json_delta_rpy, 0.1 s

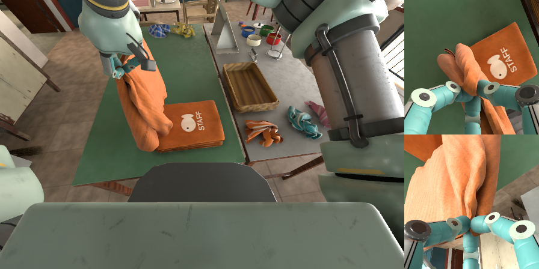R 410 201 1197, 28 39 -88, -38 88 27, 2, tips 0 -10 143, 7 3 142, -9 4 143. L 598 227 1196, 20 -23 -95, 16 -95 26, 0, tips 0 13 144, 3 -4 141, -6 -2 142. Base. Head 0 58. Camera 95 2 1394, 53 0 -85, 0 -100 0

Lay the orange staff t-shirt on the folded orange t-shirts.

{"right": {"position": {"x": 0.5, "y": -1.1, "z": -5.9}, "grip": 0.15}, "left": {"position": {"x": 0.7, "y": -0.5, "z": -5.5}, "grip": 0.17}}
